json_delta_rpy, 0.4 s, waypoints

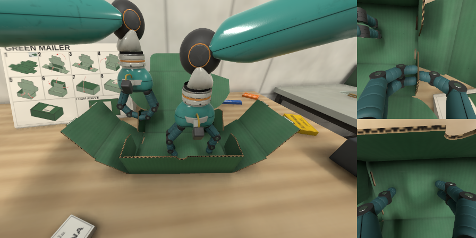R 429 -36 18, 0 1 -100, -2 100 1, 83, tips 0 -51 145, 12 46 146, -12 52 146. L 508 117 71, -5 3 -100, -2 100 4, 0, tips 0 10 130, 12 -5 131, -12 -6 130. Base. Head 0 33. Camera 196 0 270, 84 0 -54, 0 -100 0

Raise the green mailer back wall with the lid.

{"right": {"position": {"x": -0.9, "y": -3.1, "z": -18.0}, "rotation": {"roll": -0.2, "pitch": 0.5, "yaw": -0.3}, "grip": 0.63, "thumb": {"thumb_x": 0.0, "thumb_y": 3.8, "thumb_z": 0.9}, "index": {"index_x": 0.0, "index_y": -0.3, "index_z": 1.1}, "middle": {"middle_x": 0.0, "middle_y": -1.9, "middle_z": 1.2}}, "left": {"position": {"x": -32.8, "y": 0.1, "z": -15.0}, "rotation": {"roll": 2.5, "pitch": 4.4, "yaw": 0.4}, "thumb": {"thumb_x": 0.0, "thumb_y": -8.9, "thumb_z": -6.2}, "index": {"index_x": 0.0, "index_y": 6.8, "index_z": -4.3}, "middle": {"middle_x": 0.0, "middle_y": 6.8, "middle_z": -2.9}}}
